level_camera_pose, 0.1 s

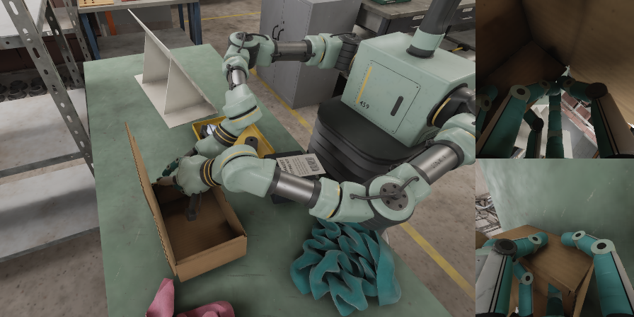R -108 565 477, -55 80 -25, 84 52 -19, 24, tips 0 -19 147, 16 10 146, -19 11 148. L -163 517 443, -76 55 34, -61 -43 -67, 1, tips 0 12 148, 0 0 141, -11 -6 148. Base. Camera 1460, 2 71 71, 100 -3 0
R473641369445580475584552481024t500500500i500500500m500500500 L459629361424555534439457433001t500500500i500500500m500500500 B500500500

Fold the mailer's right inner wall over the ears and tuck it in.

R473642369445580475584551481020t500499500m504497498 L459636360425557534438459433034t500498499i550474513m503501499
